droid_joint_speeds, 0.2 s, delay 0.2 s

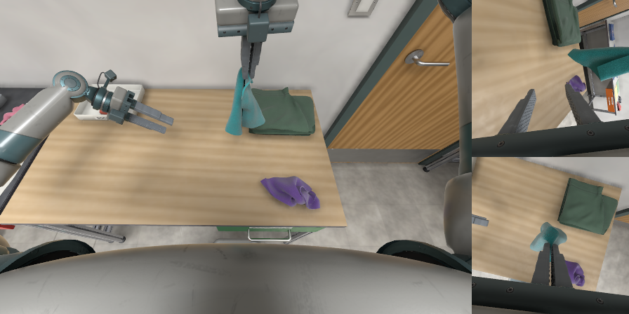R joints 102 21 -79 116 93 -99 89, 526 -27 1215, 24 1 -97, 11 -99 1, 4. L joints 35 56 -36 101 109 -73 19, 546 243 991, -1 -79 -62, -10 -61 78, 60. Torso joints 802. Base. Head 0 60. Camera 122 2 1510, 50 0 -87, 0 -100 0

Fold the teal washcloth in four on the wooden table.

[-0.06, 0.04, 0.07, -0.05, 0.05, 0.03, -0.65, 1.00, -0.11, -0.05, 0.09, 0.07, 0.05, 0.06, -0.43, 0.53, 0.000, 0.000, 0.000, 0.00, 0.00, 0.00]
